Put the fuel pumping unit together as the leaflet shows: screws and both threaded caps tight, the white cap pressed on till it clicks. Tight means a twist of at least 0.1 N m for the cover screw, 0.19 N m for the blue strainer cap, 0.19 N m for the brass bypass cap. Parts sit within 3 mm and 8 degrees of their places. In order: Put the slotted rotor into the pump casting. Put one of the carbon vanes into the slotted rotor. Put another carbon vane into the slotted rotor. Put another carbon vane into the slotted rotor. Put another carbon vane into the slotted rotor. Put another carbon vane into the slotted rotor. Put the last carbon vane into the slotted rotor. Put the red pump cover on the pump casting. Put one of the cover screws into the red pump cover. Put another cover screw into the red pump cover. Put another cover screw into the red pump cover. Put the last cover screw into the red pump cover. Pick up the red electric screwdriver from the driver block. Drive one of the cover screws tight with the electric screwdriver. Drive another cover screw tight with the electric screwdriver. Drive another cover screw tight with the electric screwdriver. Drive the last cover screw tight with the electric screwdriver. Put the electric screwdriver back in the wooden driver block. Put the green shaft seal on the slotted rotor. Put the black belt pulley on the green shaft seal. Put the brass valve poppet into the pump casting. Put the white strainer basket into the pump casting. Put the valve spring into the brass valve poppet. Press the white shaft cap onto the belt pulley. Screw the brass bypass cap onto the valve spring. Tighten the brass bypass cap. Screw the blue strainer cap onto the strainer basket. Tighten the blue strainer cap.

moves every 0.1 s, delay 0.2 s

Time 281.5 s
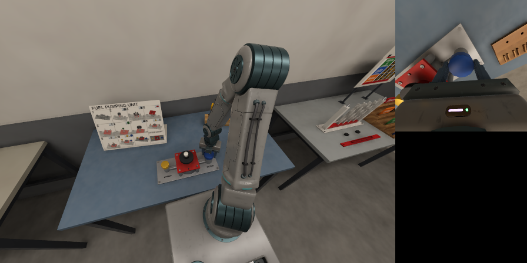C549 R519674355499600500588500453059e531534323

R500500500500555500500
R500500500500555500500
R500500500500555500500
R500500500500555500500
R500500500500555500500
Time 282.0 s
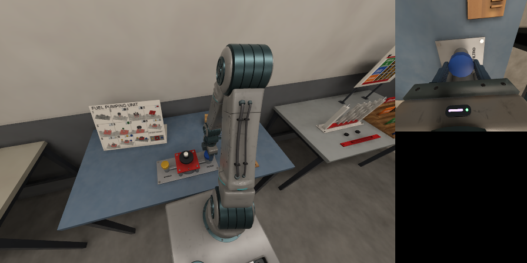C549 R519674356500600500504500400059e523533323

R500500500500554500500
R501500500500545500500
R501500500500534500500
R500500500500519500500
R500500500500507500500
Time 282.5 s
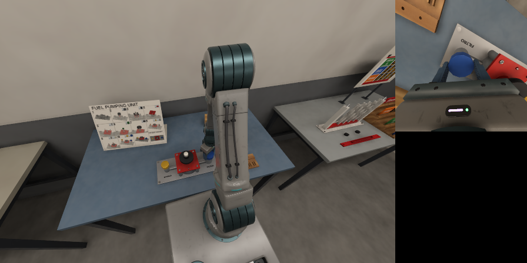C549 R519674356500600500422500437059e516534322

hold
hold
R500500500500502500514
R500500500500502500513
hold
hold
